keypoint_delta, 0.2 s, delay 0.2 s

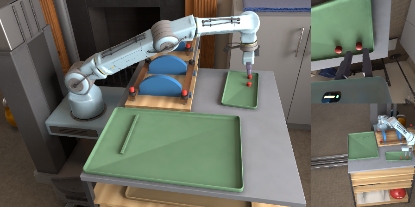R 356 608 1078, 13 99 -5, 30 1 95, 27. Base. Camera 654, -4 58 82, 100 6 0

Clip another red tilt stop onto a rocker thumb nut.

R502510499 B500500500
